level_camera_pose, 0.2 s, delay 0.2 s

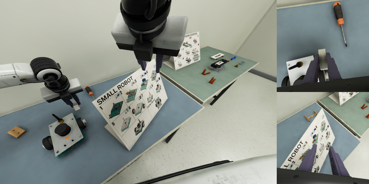R 44 168 283, 18 82 54, 95 0 -31, 38. L -346 406 308, -22 95 21, 81 6 59, 21. Base. Camera 1370, 0 72 70, 100 0 0
R511542321518582554595500469038 L414601327478595521581506559021 B500500500

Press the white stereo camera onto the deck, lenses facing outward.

L424596312507595531600493500000
